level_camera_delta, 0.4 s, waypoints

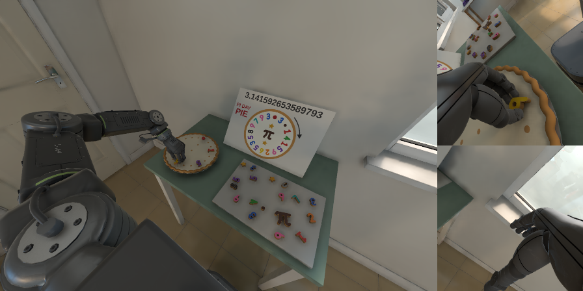R 528 254 124, 0 100 0, 57 0 82, 81, tips 13 -10 103, 18 89 104, 3 90 105, -11 90 102, -24 88 86. L -187 527 455, 0 100 -1, -88 0 48, 15, tips 13 -25 105, 20 -53 105, 5 -52 105, -8 -35 50, -18 -34 46. Base. Camera 583, 0 69 72, 100 0 0

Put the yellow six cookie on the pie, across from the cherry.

R500500500 L501502500500500500486t501494499i500503499m500502499r500500500l500500500 B500500500
